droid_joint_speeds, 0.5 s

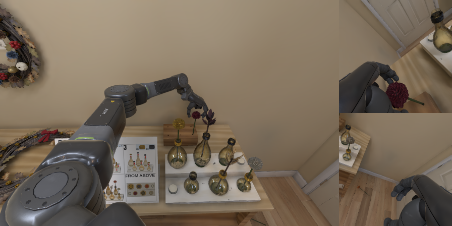R joints 132 89 -94 111 105 -87 1, 347 -397 1265, 0 0 -100, 90 43 0, 43, tips 15 18 124, 24 76 126, 7 76 125, -10 40 66, -21 39 60. L joints 82 49 -86 53 115 -59 -50, 604 370 1017, 0 0 -100, -71 71 0, 60, tips 15 -9 124, 24 -84 125, 6 -84 125, -10 -41 66, -22 -39 60. Torso joints 389. Base. Head 43 37. Camera 55 59 1495, 58 55 -60, 68 -73 0

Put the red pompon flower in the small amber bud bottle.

[0.00, 0.00, 0.00, 0.00, 0.00, 0.00, 0.00, 0.55, 0.000, 0.000, 0.000, 0.000, 0.000, 0.000, 0.000, 0.000, 0.000, 0.000, 0.000, 0.000, 0.000, 0.000, 0.000, 0.00, 0.00, 0.00, 0.00, 0.00, 0.00, 0.00, 0.51, 0.001, -0.005, 0.000, -0.001, 0.007, -0.001, 0.000, 0.007, -0.001, -0.002, 0.000, 0.000, 0.002, 0.000, 0.000, 0.000, 0.000, 0.000, 0.000, 0.00, 0.00]
